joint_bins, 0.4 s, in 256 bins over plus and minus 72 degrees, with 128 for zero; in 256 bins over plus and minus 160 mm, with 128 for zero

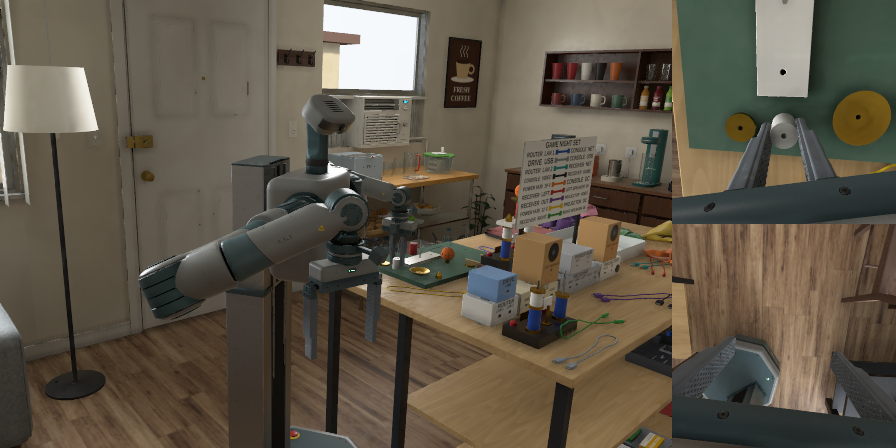R joints 110 104 -82 130 104 -113 68, 284 -544 234, 0 0 -100, -63 -78 0, 128. L joints 89 122 -102 133 -99 80 -99, 199 583 47, 0 0 -100, 94 -35 0, 32. Torso joints 656. Base. Camera 535 -1494 712, -26 93 -24, 96 28 3

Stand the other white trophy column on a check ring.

128 128 128 128 128 128 128 255 127 128 142 130 138 138 129 44 128 128 128 128
